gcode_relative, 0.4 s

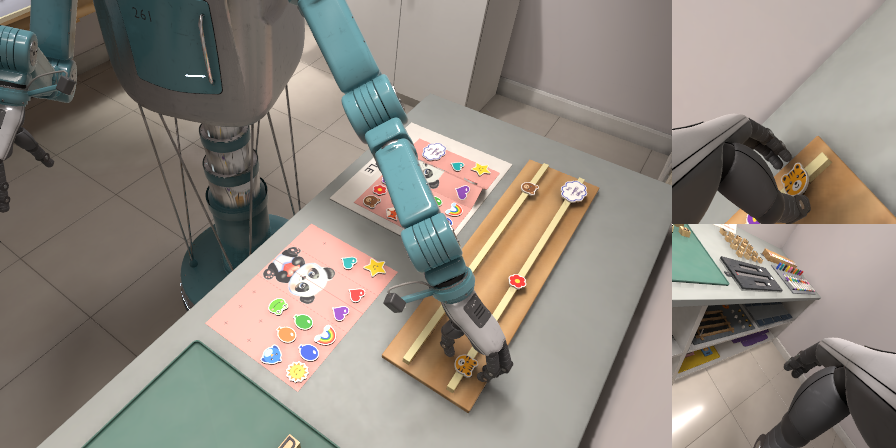R 457 -121 171, 0 0 -100, 100 0 0, 96, tips 15 -12 123, 21 106 124, 4 106 125. L 475 673 40, 0 0 -100, -34 -94 0, 45, tips 15 -17 124, 21 -77 125, 5 -77 126. Base. Camera 915 604 781, -65 -22 -73, -32 95 0

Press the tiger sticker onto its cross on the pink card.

T2 G91 G1 X0.1 Y0.2 Z-6.5 A0.0 B0.0 C0.0 S45.3
